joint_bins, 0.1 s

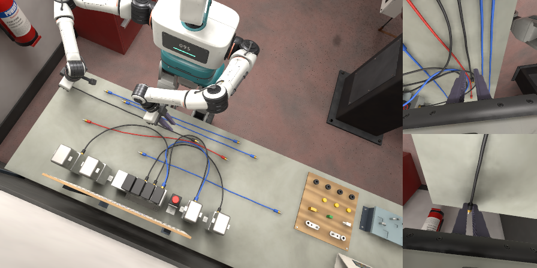R joints 105 75 -121 113 -116 92 -50, 388 -506 31, 0 -50 -87, 100 1 0, 12. L joints 107 -4 -113 87 -73 97 -5, 394 51 76, 0 50 -87, -100 0 0, 21. Torso joints 382. Base. Camera 780 214 1241, -33 -1 -94, -37 92 12

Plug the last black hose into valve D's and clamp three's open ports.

130 135 131 122 126 127 115 1 128 128 128 128 128 128 128 42 128 128 128 128
